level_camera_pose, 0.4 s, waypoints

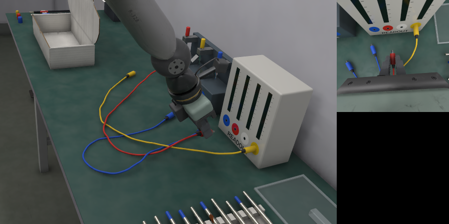R 142 503 745, 45 86 22, 44 0 -90, 13. Camera 565, 6 53 85, 99 -12 0
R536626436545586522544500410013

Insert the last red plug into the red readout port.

R539629440546586522543500410000
